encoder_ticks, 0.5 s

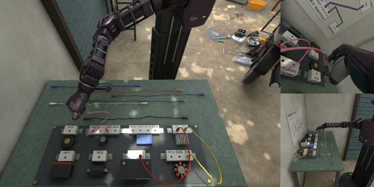R joints -19 68 22 79 29 -43 36, 400 -675 122, 10 -38 -92, 75 -58 32, 1, tips 14 29 90, 15 48 92, 5 38 53, -8 35 48, -18 34 43. Torso joints 696. Base. Camera 704 -507 636, -54 17 -83, 31 95 0
1835,2827,2294,2946,2373,1559,2457,1,14,29,90,15,48,92,5,38,53,-8,35,48,-18,34,43,696,0,0,2048

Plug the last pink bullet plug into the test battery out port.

2224,2634,2139,2955,2208,1342,2778,0,17,51,75,20,27,75,5,38,53,-9,35,47,-18,34,43,696,0,0,2048
